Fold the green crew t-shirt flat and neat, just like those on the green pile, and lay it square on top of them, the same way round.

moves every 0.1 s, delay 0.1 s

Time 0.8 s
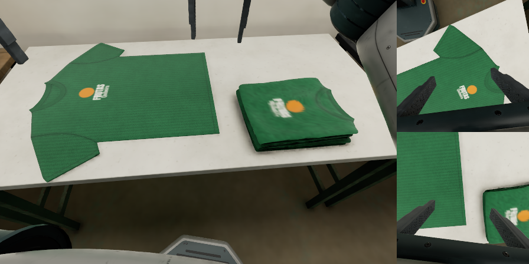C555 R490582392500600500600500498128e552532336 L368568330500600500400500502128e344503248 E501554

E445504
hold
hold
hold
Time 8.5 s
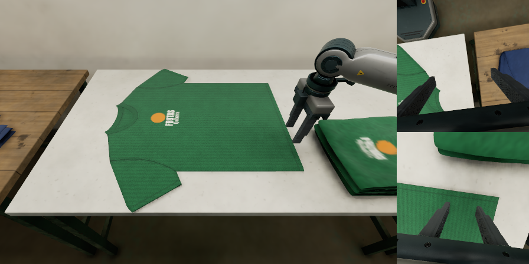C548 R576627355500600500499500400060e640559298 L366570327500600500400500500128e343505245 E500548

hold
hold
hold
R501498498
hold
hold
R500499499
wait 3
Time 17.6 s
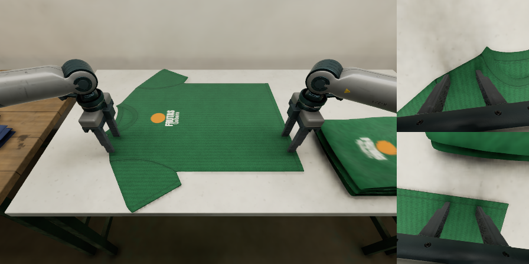C548 R577640355500600500499500400060e640566298 L422640356500600500501500600060e356559303 E500548

R500503499 L500504499
R500503499 L500504499
R500504499 L500504499
R500504499 L500504499
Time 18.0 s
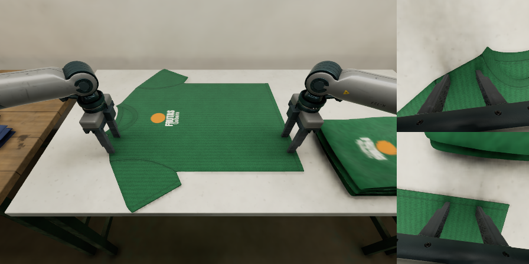C548 R577642355500600500499500400060e640566298 L422642356500600500501500600060e357560303 E500548

R499504499 L500504499
R499503499 L500504499
R500503499 L500503499
R500503499 L500503499
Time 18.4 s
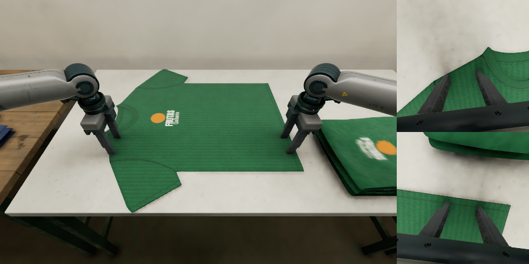C548 R577643355500600500499500400060e639567298 L422643356500600500501500600060e357561303 E500548

L500504499
hold
L500503499
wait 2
R500502499500500500490 L500502499500500501490
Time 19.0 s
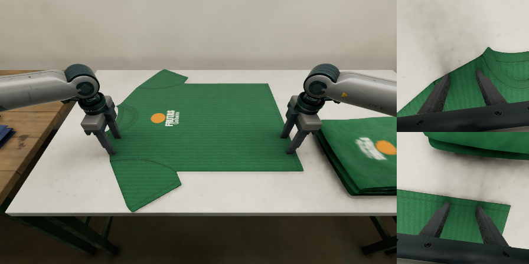C548 R577643356500600500499500400060e639567298 L422643356500600500501500600060e357561303 E500548

R500502499500500500490 L500502499500500501490
R500502499500500500490 L500503499500500500490
R500502499500500500490 L500503499500500500490
R500502499500500500490 L500502499500500500490
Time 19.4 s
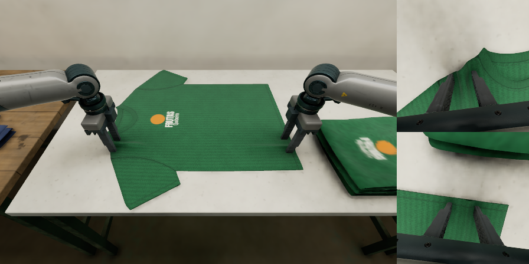C548 R577643356500600500499500400041e639567298 L422643356500600501501499600040e357561303 E500548

R500502499500500500490 L500502499500500500490
R500502499500500500490 L500503499500500500490
R500502499500500500490 L500503499500500500490
R500503499500500500490 L499503498500500500490
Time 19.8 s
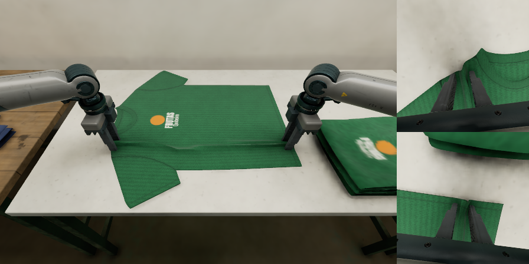C548 R577643356500600500499500400022e639567298 L422643356500600501501499600021e357561303 E500548

R500502499499500500490 L499503498500500501490
R500502499499500500492 L499503498499500501493
R500502499500500500494 L499503498499500501494
hold
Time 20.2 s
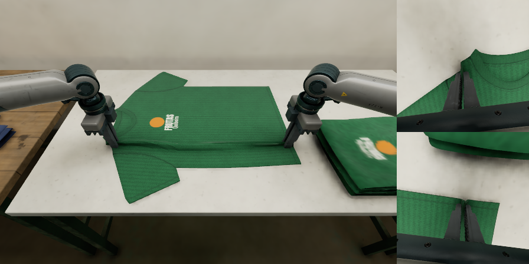C548 R577643356500600500500500400007e639567299 L422643356500600501501499600005e357561303 E500548

hold
hold
L499503499500500500490
R501503499
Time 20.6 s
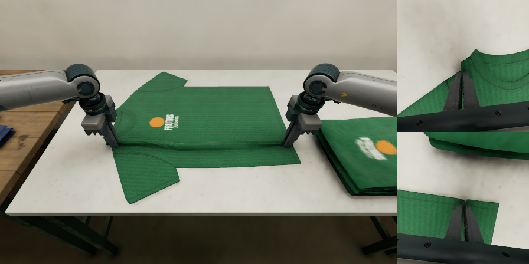C548 R577643356500600500500500400007e639567298 L422643356500600501501499600004e357561303 E500548

hold
hold
R500502499
hold
hold
hold
R500503499
hold
hold
R501502499
hold
hold
R500503499
hold
hold
R500502499
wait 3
R501503499
hold
hold
R500502499
hold
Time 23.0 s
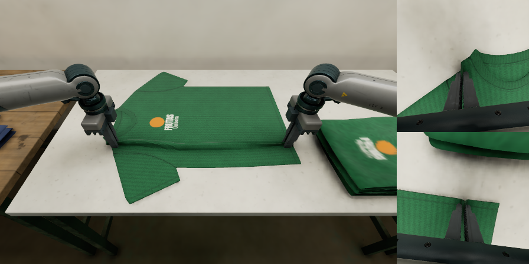C548 R577643356500600500500500400007e639567298 L422643356500600501501499600004e357561303 E500548

hold
R500503499
hold
hold
R501502499
hold
hold
R500503499
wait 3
R500502499
hold
hold
R501503499
hold
hold
R500502499
hold
hold
R500503499
hold
hold
R501499499 L499499498
R501495499 L499495498
R501489499499501500500 L499489498
R500482499 L500482498499499500500
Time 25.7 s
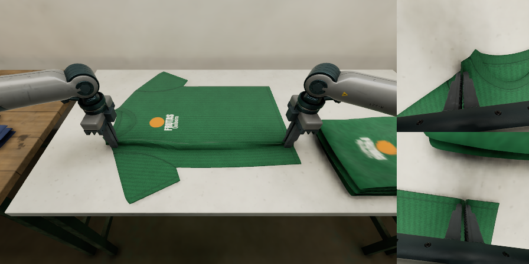C548 R577642355500600500499500400007e639567298 L422642356500600501501499600004e356561302 E500548

R500475498500501500500 L500475498
R500470499501500500500 L500470498
R500466500502500500500 L499466500501500501500
R501463501502500500500 L500463500502500501500
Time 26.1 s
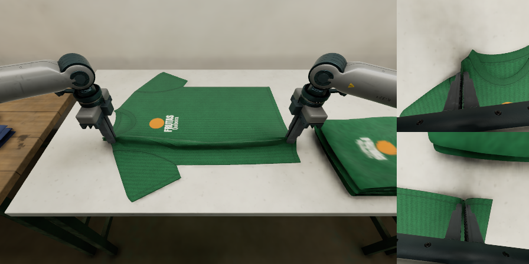C548 R577633355500600500499500400007e640563298 L422633356500600500501500600004e356557302 E500548

R501462500503500499500 L500462500
R500461501 L500461501503500500500
R500461500503500500500 L499461501503500500500
R500461501503500500500 L499462501503500500500e498482497
